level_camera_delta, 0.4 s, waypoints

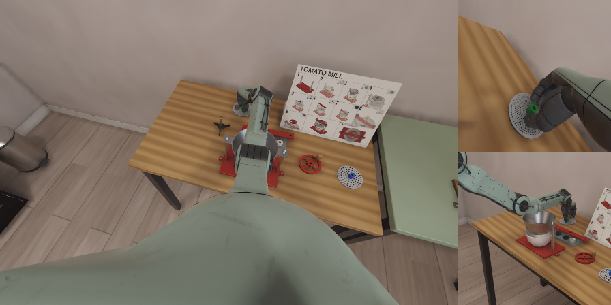R 73 774 767, -5 98 17, -26 -18 95, 34, tips 20 31 149, 27 83 150, 5 83 150, -17 84 145. Camera 802, 0 85 52, 100 0 0

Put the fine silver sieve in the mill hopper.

R500502500500500500486t500507500i500492500m500492500r500492500
